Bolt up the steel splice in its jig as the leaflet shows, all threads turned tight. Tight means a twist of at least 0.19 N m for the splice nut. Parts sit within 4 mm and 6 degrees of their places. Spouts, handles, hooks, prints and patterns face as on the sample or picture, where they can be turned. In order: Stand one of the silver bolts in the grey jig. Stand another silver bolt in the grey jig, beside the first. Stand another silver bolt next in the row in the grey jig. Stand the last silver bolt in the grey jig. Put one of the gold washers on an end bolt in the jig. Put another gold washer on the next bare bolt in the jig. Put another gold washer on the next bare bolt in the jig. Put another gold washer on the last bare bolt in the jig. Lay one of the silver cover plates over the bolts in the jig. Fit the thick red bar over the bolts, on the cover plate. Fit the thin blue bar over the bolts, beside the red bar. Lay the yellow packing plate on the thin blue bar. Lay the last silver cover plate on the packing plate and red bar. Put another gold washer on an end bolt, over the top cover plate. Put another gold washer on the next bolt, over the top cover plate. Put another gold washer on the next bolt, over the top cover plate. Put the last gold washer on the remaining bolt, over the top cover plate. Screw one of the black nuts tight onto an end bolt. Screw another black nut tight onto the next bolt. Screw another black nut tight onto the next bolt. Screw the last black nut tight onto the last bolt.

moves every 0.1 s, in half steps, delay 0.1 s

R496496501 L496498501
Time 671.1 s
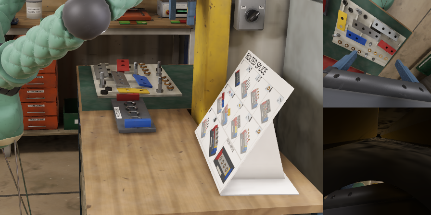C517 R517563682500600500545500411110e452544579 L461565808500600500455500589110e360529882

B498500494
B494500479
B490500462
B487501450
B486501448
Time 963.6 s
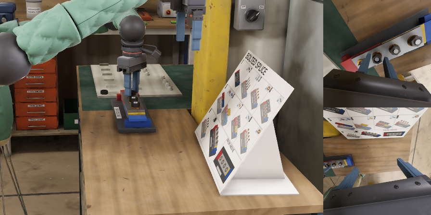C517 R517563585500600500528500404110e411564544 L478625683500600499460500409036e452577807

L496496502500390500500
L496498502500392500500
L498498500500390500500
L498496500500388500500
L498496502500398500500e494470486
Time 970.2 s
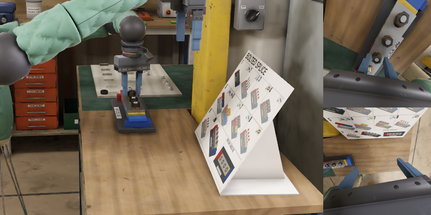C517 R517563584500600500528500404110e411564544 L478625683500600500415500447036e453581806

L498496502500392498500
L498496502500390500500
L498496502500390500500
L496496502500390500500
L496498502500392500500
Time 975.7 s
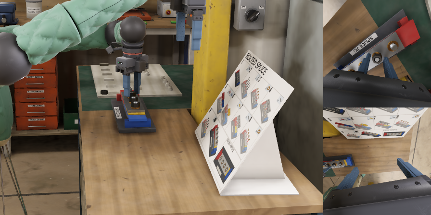C517 R517563584500600500528500404110e411564544 L478626683500600500556500583036e455594805

L496496502500388500500
L498496502500390498500
L498496502500392498500
L496496500498392500500
L496498500498390500500
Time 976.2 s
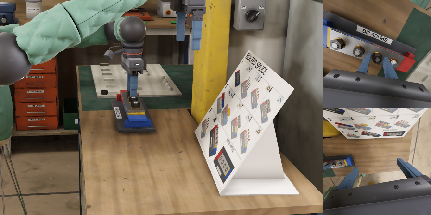C517 R517563584500600500528500404110e411564544 L478626683500600500460500592036e454590805

L498498502500388500500
L498496502500388500500
L498496502500390500500
L496498502500390500500
L496496500500388500500
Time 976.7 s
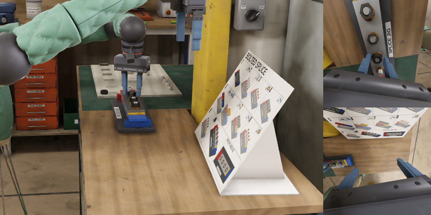C517 R517563584500600500528500404110e411564544 L478626683500600500401500516036e454585806

L498496500500388498500
L498496502500392498500
L498498502498390500500
L498496502498388500500
L498496502500390500500
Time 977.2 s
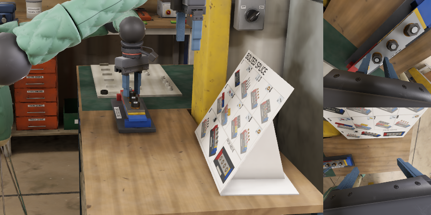C517 R517563584500600500528500404110e411564544 L478626683500600500435500424036e452579807

L498496502500388500500
L498496500500388500500
L496498502500392500500
L496498502500392500500
L498496502500390500500
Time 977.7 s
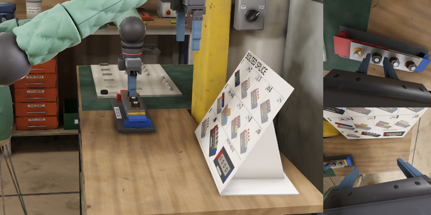C517 R517563584500600500528500404110e411564544 L478626683500600500529500404036e451571807

L498496500500396500500
L498496500500432500500
hold
hold
L498496502500500500464
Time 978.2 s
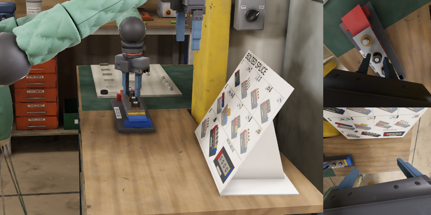C517 R517563584500600500528500404110e411564544 L478626683500600500584500445036e449565806

L496496502
hold
hold
L498496502500508500500
L498496502500546500500
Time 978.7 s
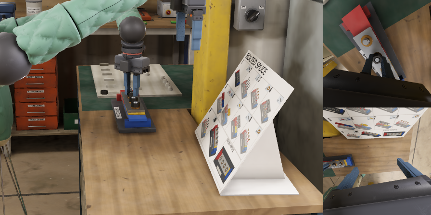C517 R517563585500600500528500404110e411564544 L478626683500600500584500445023e449565806

L498498502500586500500
L498498500500606500500
L498498500500610500500
L498498500500610500500
L498498500498612498500
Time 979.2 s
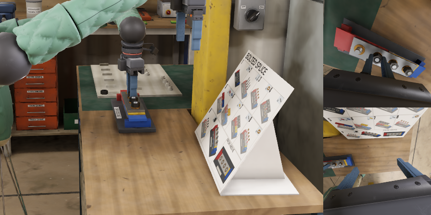C517 R517563585500600500528500404110e411564544 L478626683500600500527500404023e451572806

L498498500498610498500
L498498500500608500500
L498498500500610500500
L498498500500612500500
L498498500498612500500
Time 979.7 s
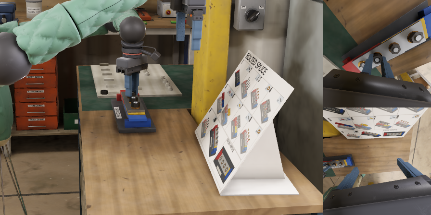C517 R517563584500600500528500404110e411564544 L478626683500600500434500425023e453580806

L498498500498610500500
L498498500500612500500
L498498500500612498500
L498498500498612500500
L498498500498612500500
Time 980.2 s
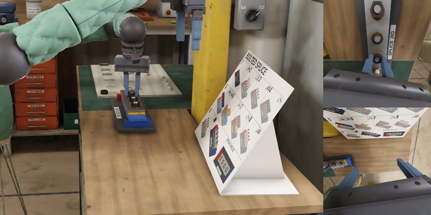C517 R517563584500600500528500404110e411564544 L478626683500600500401500516023e454586806

L498498500500612500500
L496498500500612500500
L496498500498608500500
L496498500498612500500
L496498500500610500500
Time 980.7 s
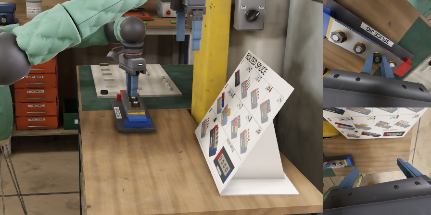C517 R517563584500600500528500404110e411564544 L478626683500600500461500592023e455591805

L498498500500610500500
L498498500500610500500
L498498500500610500500
L498498502498610500500
L498498502498604500500
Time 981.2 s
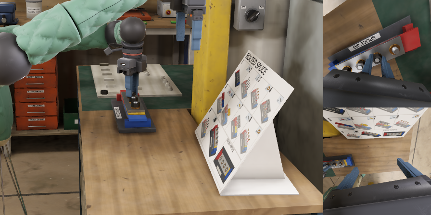C517 R517563584500600500528500404110e411564544 L478626683500600501557500582023e455595804

L498498502500566500500
L498496500500524500500
hold
hold
L498496502500500500513
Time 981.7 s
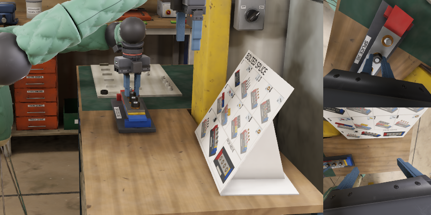C517 R517563585500600500528500404110e411564544 L478626683500600500590500544023e455596804

hold
hold
hold
L496498502500492498500
L496498500500454498500
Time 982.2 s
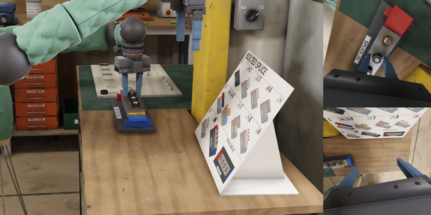C517 R517563584500600500528500404110e411564544 L478626683500600501589500545036e455596804

L496496500498414500500
L498496500498394500500
L498498502500392500500
L496498502500392500500
L496496502500390500500
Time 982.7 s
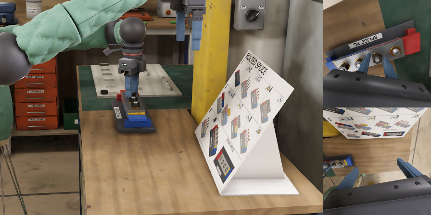C517 R517563584500600500528500404110e411564544 L478626683500600500529500596036e455594805

L498496500500390500500
L498496500498390500500
L498498500498390500500
L496498502500388500500
L496496502500388500500
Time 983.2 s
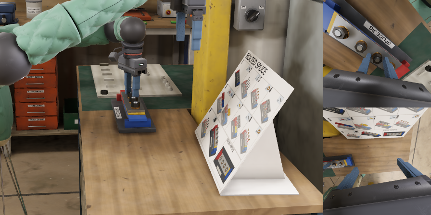C517 R517563584500600500528500404110e411564544 L478626683500600500435500576036e454590806

L498496500500390500500
L498496500500390500500
L498498502500390500500
L498498502500390498500
L498496502500388498500
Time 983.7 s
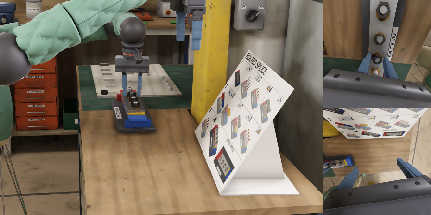C517 R517563584500600500528500404110e411564544 L478626683500600500401500485036e454585806

L496494502500390500500
L496496502498388500500
L498498500498388500500
L498496502500390500500
L498496502500388500500
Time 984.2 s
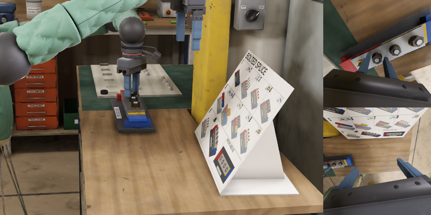C517 R517563584500600500528500404110e411564544 L478626683500600499460500408036e452579807

L498496502500390500500
L498496502500388500500
L496498502500390500500
L496496500500390500500
L498498500500398500500
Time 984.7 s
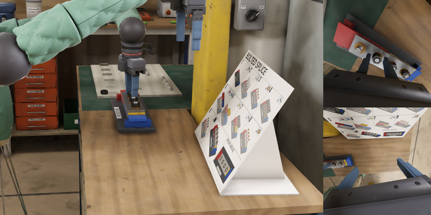C517 R517563584500600500528500404110e411564544 L478626683500600500556500417036e450570807

L498496502500434500500
L498496502500474500500
hold
L498498502500500500464
hold
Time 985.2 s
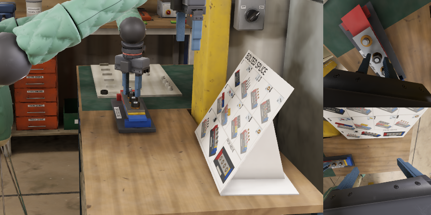C517 R517563584500600500528500404110e411564544 L478626683500600500584500445036e449566806

hold
hold
L496496500500508500500
L496496500500544500500
L496496500500584500500
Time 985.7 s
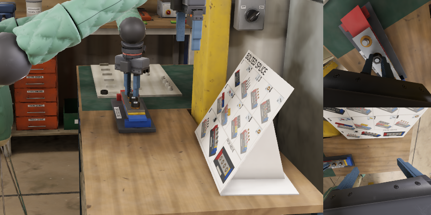C517 R517563584500600500528500404110e411564544 L478626683500600500581500441023e449566806

L498498500500604500500
L498498500500610500500
L498498500500610500500
L496498500500610500500
L496498500500608500500
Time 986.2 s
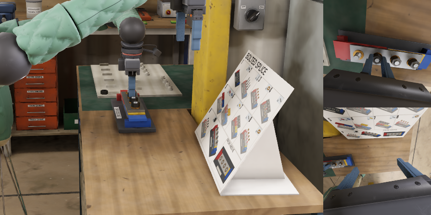C517 R517563584500600500528500404110e411564544 L478626683500600500499500400023e451574806

L496498500500608500500
L498498500500610500500
L498498500500608500500
L498498500500610500500
L498498500500608500500
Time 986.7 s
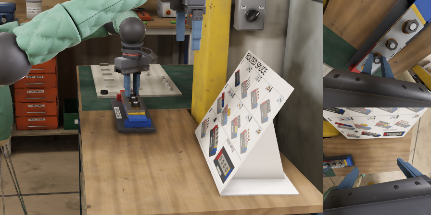C517 R517563584500600500528500404110e411564544 L478626683500600500417500445023e453581806

L498498502500610500500
L498498502500608500500
L498498502500606500500
L498498500500606500500
L498498500500606500500
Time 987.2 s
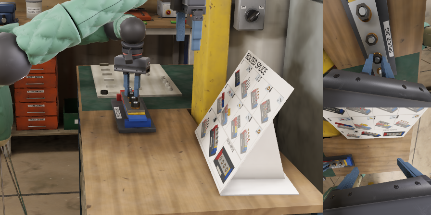C517 R517563584500600500528500404110e411564544 L478626683500600500408500539023e454587806

L498498500500610500500
L498498500498608498500
L498498502498606498500
L498498502500608500500
L498498500500608500500e502496490
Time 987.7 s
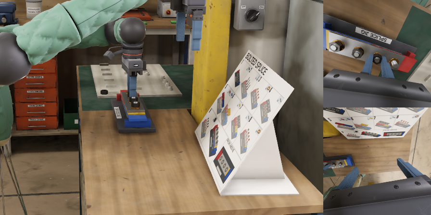C517 R517563584500600500528500404110e411564544 L478626683500600500483500598023e455592805

L498498500500608500500e498476496
L498498500498608498500
L498498500498608500500
L498498500500602500500
L498496500500566500500
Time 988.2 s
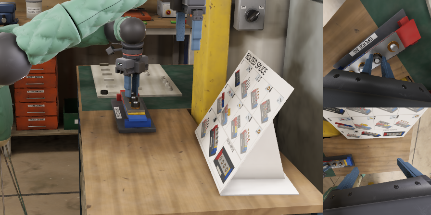C517 R517563584500600500528500404110e411564544 L478627683500600500572500570023e454590805

hold
hold
hold
L498496500500504498514
hold
hold
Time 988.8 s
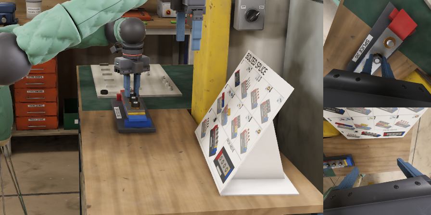C517 R517563585500600500528500404110e411564544 L478627683500600501583500556023e455591805

L498498500498504500500
hold
hold
L496496502500478498500
L496496502500436500500
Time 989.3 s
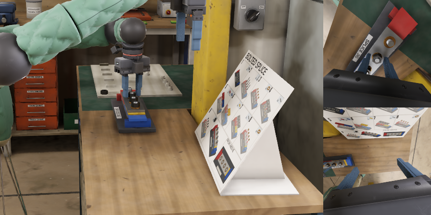C517 R517563584500600500528500404110e411564544 L478627683500600500583500555037e455592805

L496496502500404500500
L498496502500394500500
L498496500500394500500
L498496500500392500500e500484492
L496496500500394500500
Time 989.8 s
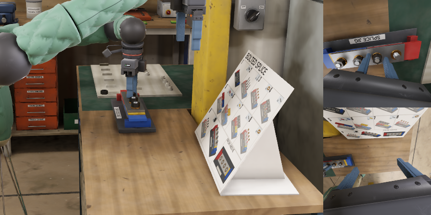C517 R517563584500600500528500404110e411564544 L478627683500600500511500599037e454588806

L496498502500394500500
L498498502500394500500
L498496502498394500500
L498496502498394500500
L498498502500394500500e498478492
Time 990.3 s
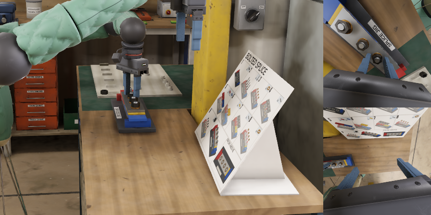C517 R517563584500600500528500404110e411564544 L478627683500600499424500565037e453583806

L498496500500394500500
L496494500500392500500
L496498502500392500500
L498498502500394500500
L498496502500396498500
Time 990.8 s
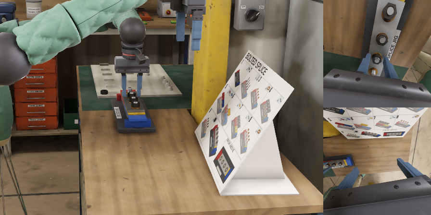C517 R517563584500600500528500404110e411564544 L478627683500600500403500475037e452576807

L498496502500394498500
L496482504500418500500
L494458508500454500500
L482452528500478500503
L467464561500476500500
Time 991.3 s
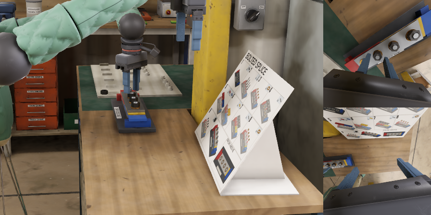C517 R517563584500600500528500404110e411564544 L477621684501600500442500419037e449568807

L453486585500468500500
L448498597500464500500e467490587
L448508595500464500500e465494585
L448512595500464502500e461498585
L448512597500462502500
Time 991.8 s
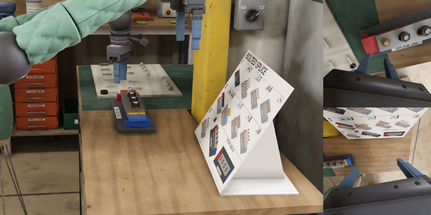C517 R517563585500600500528500404110e411564544 L465620706501600500468500405040e441562828

L448510595500462500500
L450510593500464500500
L450514593500466502500
L459516575500472502500
L473520548502482502500
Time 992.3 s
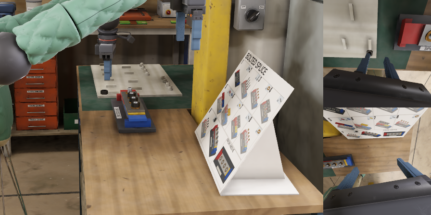C517 R517563585500600500528500404110e411564544 L453624731500600499501499400040e427562852

L486518522502492500500
hold
L496500502
L498496502500500500500
hold
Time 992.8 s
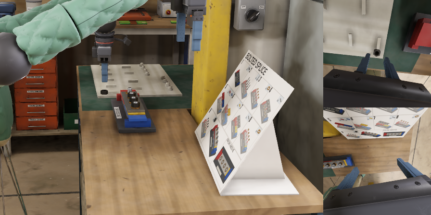C517 R517563584500600500528500404110e411564544 L450628735500600500507500400040e423564858

hold
L496516502
L496536500
L496548500
L498546502e514526496
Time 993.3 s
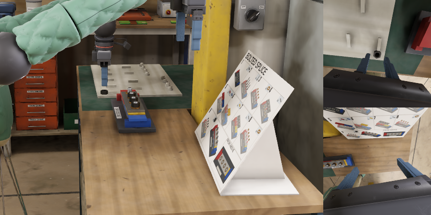C517 R517563584500600500528500404110e412564544 L450632735500600500507500400040e424566858

L498538502e512520496
L496522502
L496508500
hold
hold
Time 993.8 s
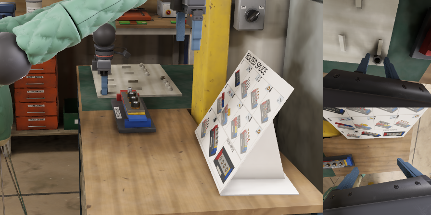C517 R517563584500600500528500404110e411564544 L450640735500600500507500400040e425569858

L498498502500500500460
hold
hold
hold
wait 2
L500468498500496500500
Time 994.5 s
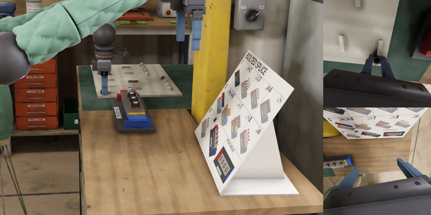C517 R517563584500600500528500404110e411564544 L450640735500600500507500400023e425569858

L502442494500492500500
L512442482500480500500
L519458468500468500500
L523472462500460500500
L523478462498460498500
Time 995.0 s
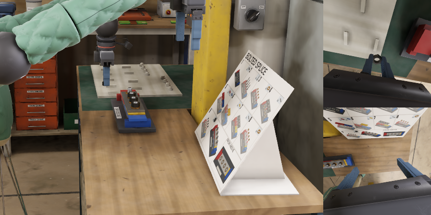C517 R517563584500600500528500404110e411564544 L453630731500600500521500402023e426563854

L523482464498462500500
L523482464500460500500e521478454
L521482464500460500500e519474452
L521482464500462498500
L523482462500460498500
